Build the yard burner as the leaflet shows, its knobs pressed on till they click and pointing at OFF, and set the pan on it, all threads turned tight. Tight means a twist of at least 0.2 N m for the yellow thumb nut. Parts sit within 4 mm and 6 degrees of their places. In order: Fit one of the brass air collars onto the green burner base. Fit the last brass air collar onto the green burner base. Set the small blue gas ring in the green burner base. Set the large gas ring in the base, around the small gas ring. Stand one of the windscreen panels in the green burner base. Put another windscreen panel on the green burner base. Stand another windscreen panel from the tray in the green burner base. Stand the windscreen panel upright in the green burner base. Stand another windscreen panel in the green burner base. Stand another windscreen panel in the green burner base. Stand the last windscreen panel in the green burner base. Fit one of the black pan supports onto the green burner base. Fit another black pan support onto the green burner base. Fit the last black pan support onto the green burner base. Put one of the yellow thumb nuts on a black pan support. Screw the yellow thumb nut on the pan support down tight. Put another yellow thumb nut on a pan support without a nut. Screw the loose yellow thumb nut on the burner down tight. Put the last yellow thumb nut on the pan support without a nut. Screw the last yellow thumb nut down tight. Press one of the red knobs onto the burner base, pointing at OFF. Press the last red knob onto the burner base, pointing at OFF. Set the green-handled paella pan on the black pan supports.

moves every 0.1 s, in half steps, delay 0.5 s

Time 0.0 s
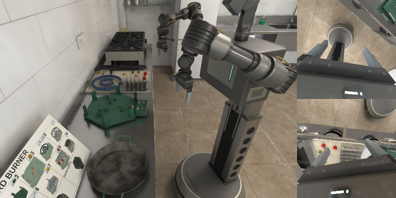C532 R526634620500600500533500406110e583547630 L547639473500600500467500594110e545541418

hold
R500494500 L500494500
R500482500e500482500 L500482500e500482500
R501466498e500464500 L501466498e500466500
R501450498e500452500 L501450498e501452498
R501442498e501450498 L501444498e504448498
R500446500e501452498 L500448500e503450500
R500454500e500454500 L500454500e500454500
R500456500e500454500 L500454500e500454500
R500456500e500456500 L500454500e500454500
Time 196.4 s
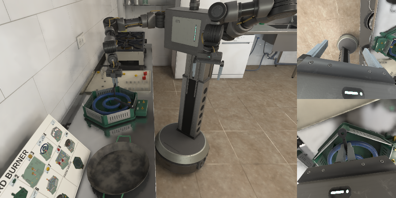C532 R436665557500600499600500493008e429569611 L571602462500600500406500535110e630518453

R502512501
R502512501
R500510500
R500510500e501500496
R500510500
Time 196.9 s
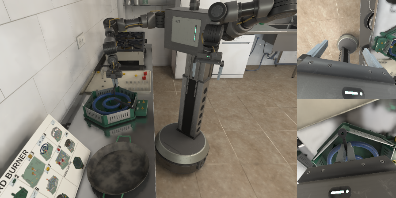C532 R436668557500600499600500493008e429570610 L571602462500600500406500535110e630518453

R500510500
R500510500
hold
hold
hold
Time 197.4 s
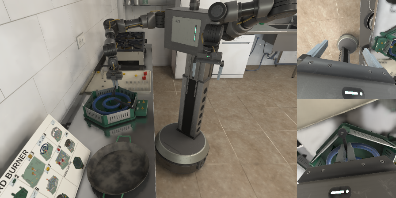C532 R436671557500600499600500493008e429571610 L571602462500600500406500535110e630518453

hold
hold
R502500501
hold
hold
R500502500500500500517
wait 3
R500486500
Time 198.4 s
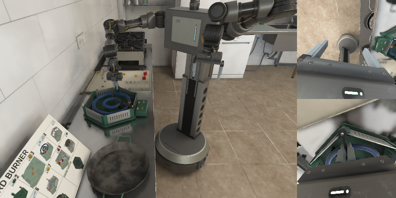C532 R436673557500600499600500493008e429572609 L571602462500600500406500535110e630518453

R500464500
R495444516500498500500
R485440546500494500500
R472454582500482500500
R459476615500468500500
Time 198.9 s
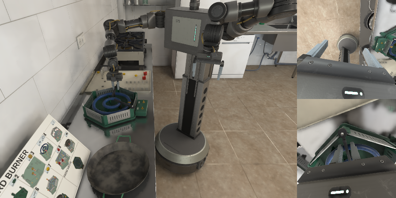C532 R436673557500600499600500493025e429572609 L571602462500600500406500535110e630518453

R452492635500456500500e504480632
R451502639501450498500e512484625
R452504637501448498500e520488621
R453506636500446500500e528496620
R452504637500444500500e535496615
